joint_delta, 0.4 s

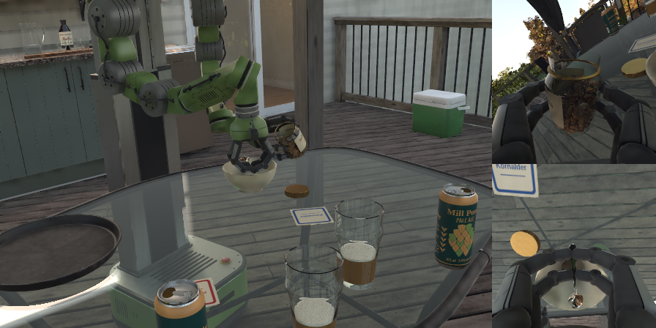R joints -1 -1 62 51 125 145 -104, 540 -174 81, 0 5 -100, -65 -76 -4, 0, tips 18 -9 129, 18 5 129, -18 9 131, -18 -9 131. L joints -43 -33 32 92 86 57 -60, 509 53 96, 99 9 -14, -1 -81 -58, 66, tips 19 41 146, 18 -41 146, -18 -42 146, -18 40 146. Torso joints 607. Camera 1283 -1107 518, -60 73 -33, 78 62 -5

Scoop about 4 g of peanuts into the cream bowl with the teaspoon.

R433462491569430416572501t500501499i500500500m500495497r500505498 L500500500501500500499485t500461488i500551481m500552481r500450482
